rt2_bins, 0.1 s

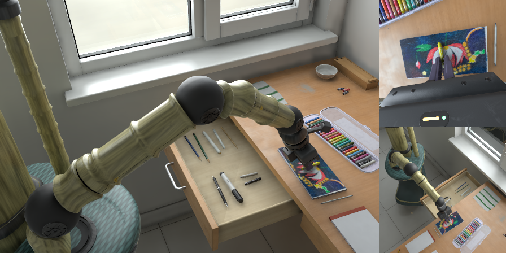R 523 518 144, 30 31 -90, 71 -70 0, 8. Camera 558 -334 961, -34 69 -64, 91 41 -4

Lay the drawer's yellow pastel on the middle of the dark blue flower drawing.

0 128 128 128 128 128 128 199
